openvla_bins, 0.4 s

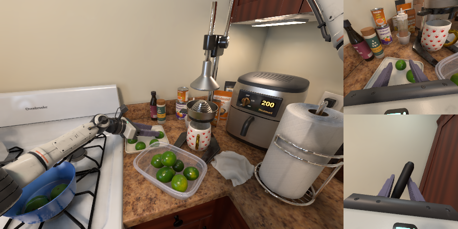R 195 -498 433, -27 -70 65, 96 -27 11, 44. L -95 82 710, 68 18 71, 62 37 -69, 60. Base. Head 0 29. Camera 1378, 0 -88 -48

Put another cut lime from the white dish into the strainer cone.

128 128 128 128 128 128 89 127 129 129 128 127 128 119 128 128 128 128 128
